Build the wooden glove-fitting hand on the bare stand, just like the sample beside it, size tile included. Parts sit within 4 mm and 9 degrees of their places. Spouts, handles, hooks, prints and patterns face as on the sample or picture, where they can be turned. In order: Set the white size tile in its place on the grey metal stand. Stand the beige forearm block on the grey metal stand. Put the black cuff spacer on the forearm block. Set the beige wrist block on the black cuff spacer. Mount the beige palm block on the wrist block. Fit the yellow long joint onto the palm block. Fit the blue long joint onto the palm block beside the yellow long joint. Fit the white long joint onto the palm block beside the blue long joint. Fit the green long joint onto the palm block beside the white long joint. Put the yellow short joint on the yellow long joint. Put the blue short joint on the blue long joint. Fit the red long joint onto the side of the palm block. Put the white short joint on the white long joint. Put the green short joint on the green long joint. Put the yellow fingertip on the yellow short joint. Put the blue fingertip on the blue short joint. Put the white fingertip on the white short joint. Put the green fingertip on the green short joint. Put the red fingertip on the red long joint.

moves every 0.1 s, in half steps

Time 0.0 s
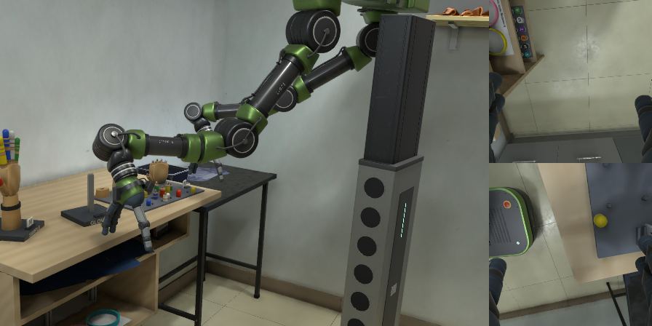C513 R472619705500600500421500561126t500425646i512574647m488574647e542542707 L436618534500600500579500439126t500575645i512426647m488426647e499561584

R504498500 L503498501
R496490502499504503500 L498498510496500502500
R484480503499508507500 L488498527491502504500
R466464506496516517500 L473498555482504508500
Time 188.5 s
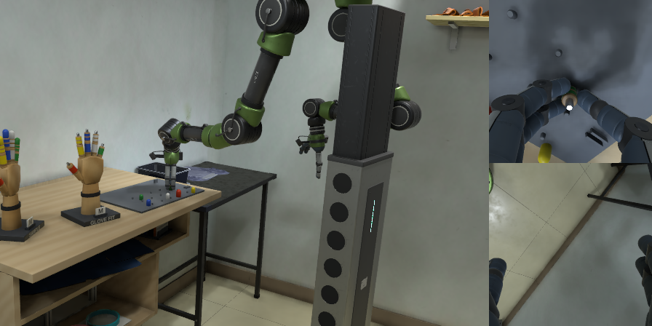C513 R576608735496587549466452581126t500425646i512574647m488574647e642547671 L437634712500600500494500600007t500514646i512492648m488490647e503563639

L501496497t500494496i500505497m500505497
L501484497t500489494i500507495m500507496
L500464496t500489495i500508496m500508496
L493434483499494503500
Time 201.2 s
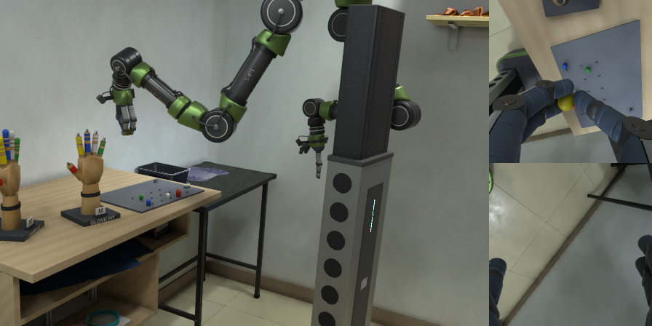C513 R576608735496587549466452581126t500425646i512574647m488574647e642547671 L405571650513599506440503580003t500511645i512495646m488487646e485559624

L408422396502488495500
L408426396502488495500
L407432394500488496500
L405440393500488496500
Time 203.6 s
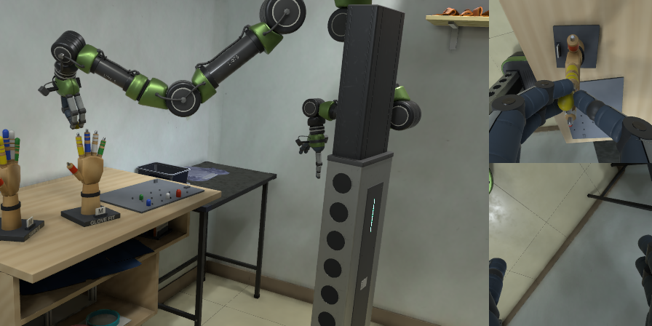C513 R576608735496587549466452581126t500425646i512574647m488574647e642547671 L376564618517598509432505573003t500510645i512494645m488487646e459539610

L502514514481502497500
L503518516481502497500
L504518514487502499500
L505514507
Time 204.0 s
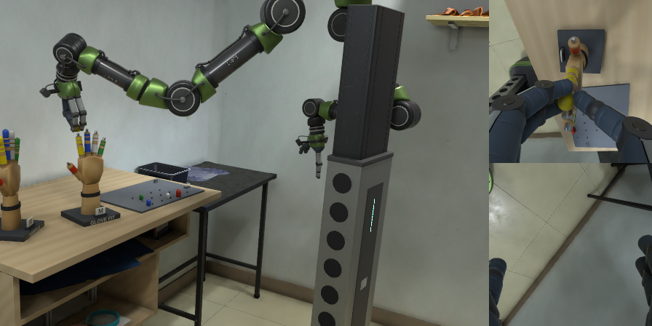C513 R576608735496587549466452581126t500425646i512574647m488574647e642547671 L376567620519598501432512573003t500510645i512494645m488487646e458539613

L505514502
L506512498503500501500
L507512495507498501500
hold
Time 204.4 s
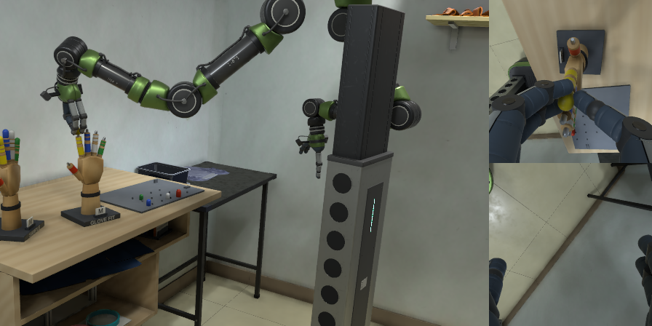C513 R576608735496587549466452581126t500425646i512574647m488574647e642547671 L376569620518598501432512573003t500510645i512494645m488487646e459540613

hold
L504500498502500499500
L502500499502500499500
hold
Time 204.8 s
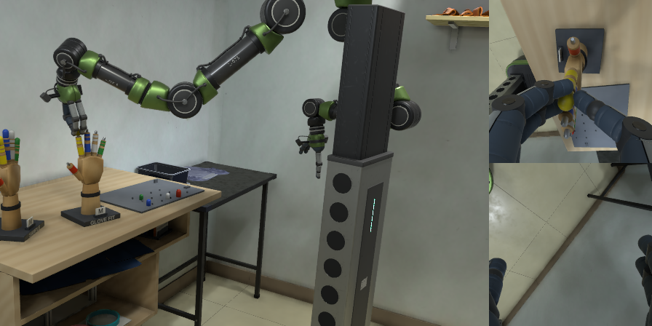C513 R576608735496587549466452581126t500425646i512574647m488574647e642547671 L376570620519598504432510573003t500510645i512494645m488487646e460540612

hold
L504498500
hold
L506502498504500500500
L506508493511500500500
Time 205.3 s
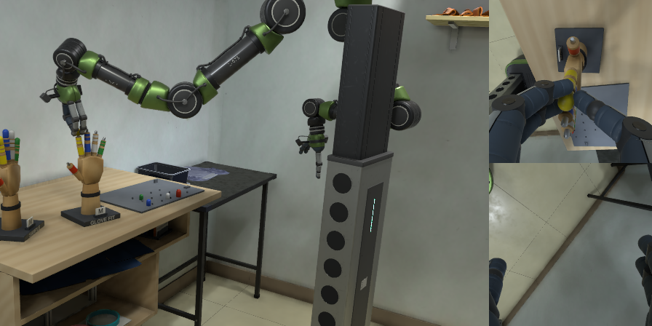C513 R576608735496587549466452581126t500425646i512574647m488574647e642547671 L376570619519598505432509573003t500510645i512494645m488487646e460540612

L506516493
L507520495509500501500t500493498m500511496
L506518500t500492497i500501500m500512495
Lt500491497i500502500m500513495
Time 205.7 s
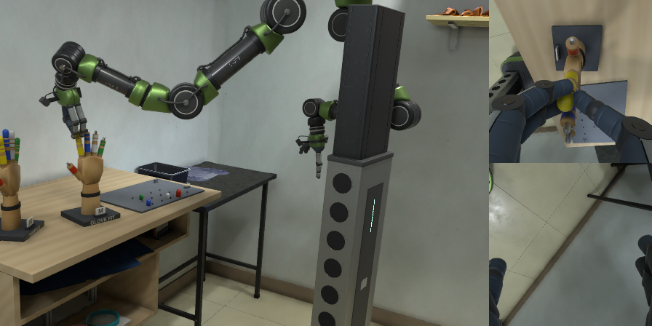C513 R576608735496587549466452581126t500425646i512574647m488574647e642547671 L377571619518598509432506573002t500510644i512494645m488488646e460541610

hold
Lm500511496
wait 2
L504506500t500496498i500501500m500506498
L504504500t500501500i500500501m500501500
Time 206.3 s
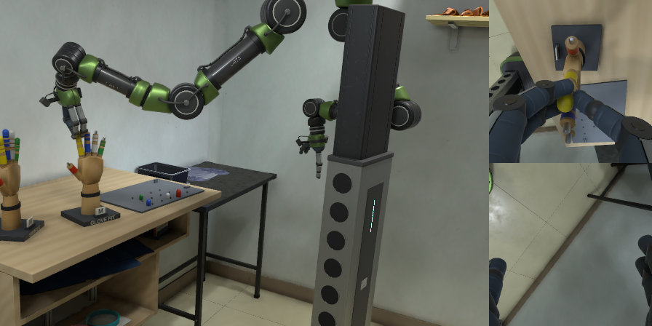C513 R576608735496587549466452581126t500425646i512574647m488574647e642547671 L377572619518598509432506573002t500510644i512495646m488487646e461541610

L504502500t500502500i500498500m500499500
L503496501t500503500i500497500m500497500
L501482497t500503500i500495500m500496500
L501464497t500508500i500486501m500492500
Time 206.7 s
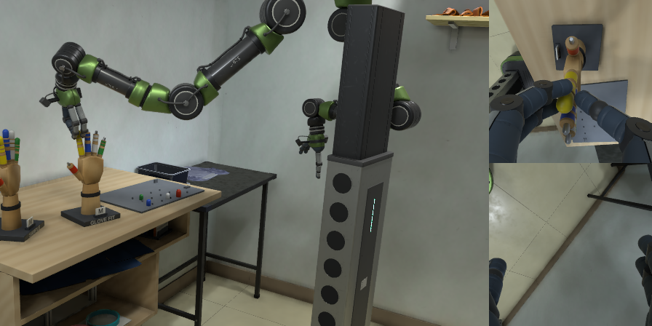C513 R576608735496587549466452581126t500425646i512574647m488574647e642547671 L377571619519598509432506573009t500514645i512492645m488483646e461541610

L510446504t500515501i500476501m500483500
L527442517i500480501m500486501
L554458540499500503500i500490500m500494500
L580482566498500505500t500504500m500501500
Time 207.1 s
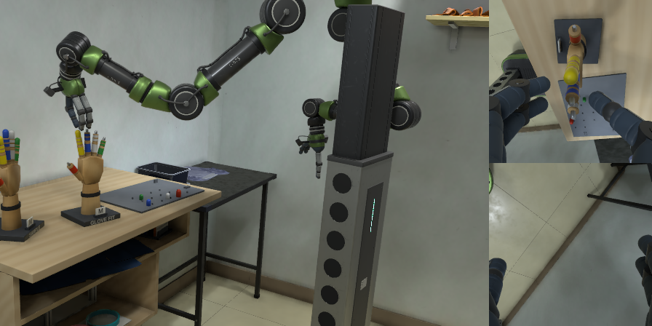C513 R576608735496587549466452581126t500425646i512574647m488574647e642547671 L379564620518598509432506573039t500527645i512472647m488470647e461541611

L599508584497500508500m500502500
L609528593495500509500
L614542595495500509500
L613552593495500509500
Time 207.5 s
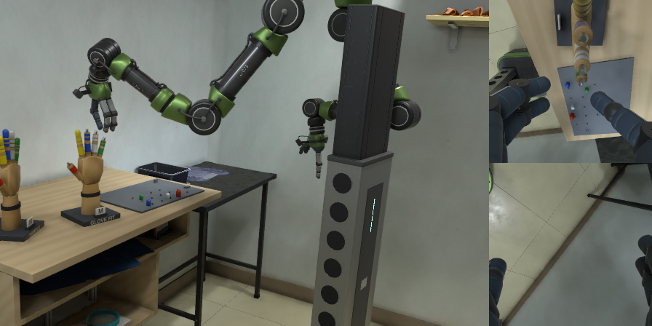C513 R576608735496587549466452581126t500425646i512574647m488574647e642547671 L396568635513599507432504573040t500529645i512472646m488472646e474553618

L610564590497502508500
L605574588497502508500
L597588581497502508500
L590600575497502508500
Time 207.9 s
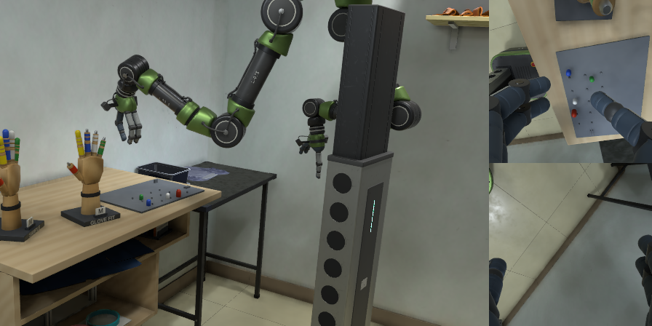C513 R576608735496587549466452581126t500425646i512574647m488574647e642547671 L412580648508600504432503573040t500529645i512472646m488472646e493562622

L579612564495500509500
L569622556495500509500
L556632546496500510500
L546640537498502510500
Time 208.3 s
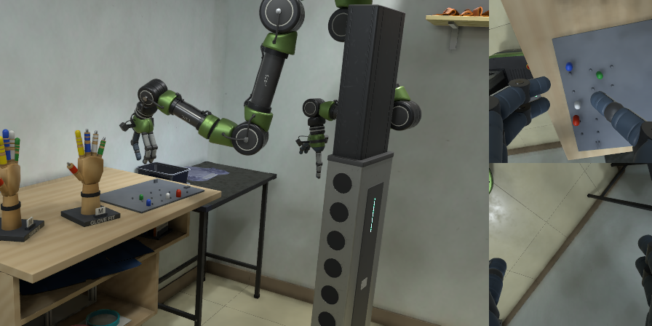C513 R576608735496587549466452581126t500425646i512574647m488574647e642547671 L422598657504600502432501573040t500529645i512472646m488472646e510567622

L534644525497502508500
L525638518497502508500
L515618509
L509590505
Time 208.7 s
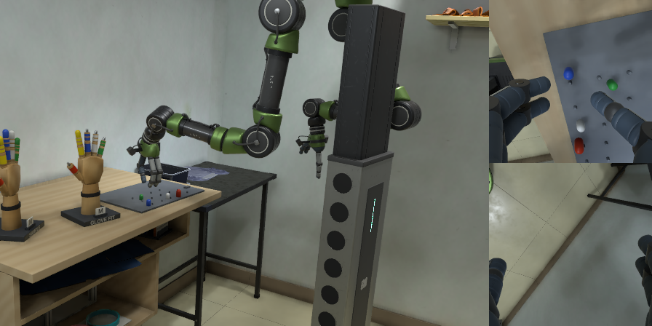C513 R576608735496587549466452581126t500425646i512574647m488574647e642547671 L425619660501600500433500574040t500529645i512472646m488472646e518568621

L504556500
hold
L502512499
hold
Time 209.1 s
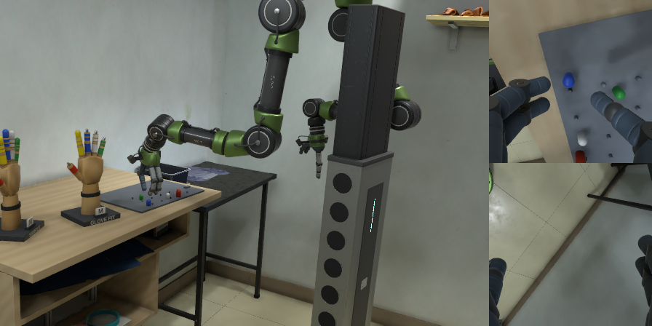C513 R576608735496587549466452581126t500425646i512574647m488574647e642547671 L425624660500600500433500574040t500529645i512472646m488472646e519568621

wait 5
L499500498
hold
hold
hold
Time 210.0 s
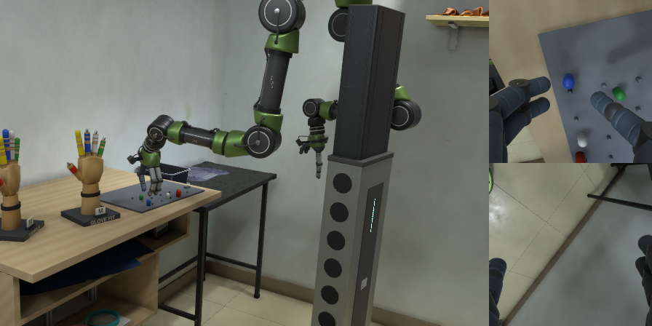C513 R576608735496587549466452581126t500425646i512574647m488574647e642547671 L425625660500600500433500574040t500529645i512472646m488472646e519568621

hold
L500510500t500495500i500504500m500505500
L500522500
L501536502t500495500i500504500m500505500
L501542502t500495500i500504500m500505500
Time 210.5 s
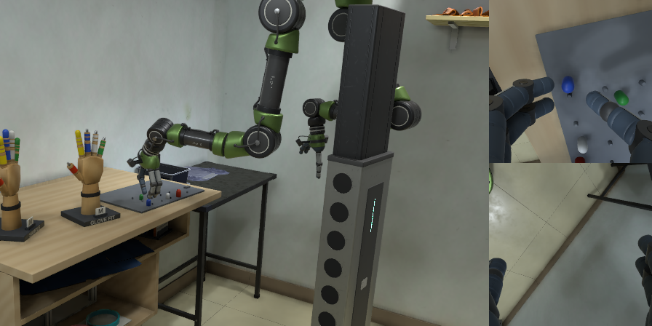C513 R576608735496587549466452581126t500425646i512574647m488574647e642547671 L425628660500600500433500574030t500524645i512476646m488477646e519568621

L503544501t500495500i500504500m500505500
L502538499t500495500i500504500m500505500
L502530499t500495500i500504500m500505500
L502520499t500495500i500504500m500505500
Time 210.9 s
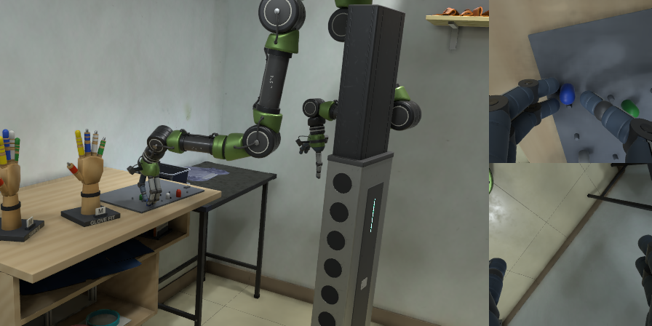C513 R576608735496587549466452581126t500425646i512574647m488574647e642547671 L425634660500600500433500574020t500518645i512480646m488482647e519568621

Lt500495500i500504500m500505500
Lt500495500i500504500m500505500
Lt500495500i500504500m500505500
Lt500495500i500504500m500505500
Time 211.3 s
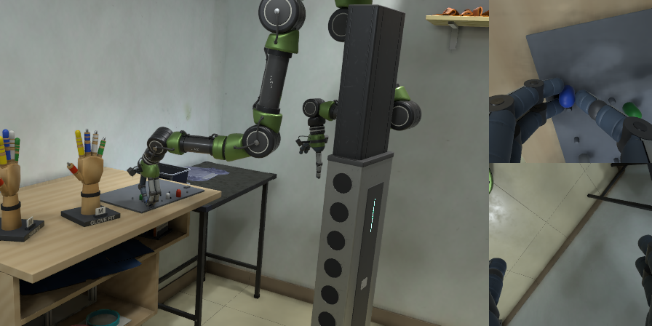C513 R576608735496587549466452581126t500425646i512574647m488574647e642547671 L425635660500600500433500574009t500512646i512485646m488488647e518568621

Lt500501500i500504500m500500499
L502498499i500501500m500500499
L500484500t500495498i500502499m500504498
L499466498t500489496i500504498m500507498
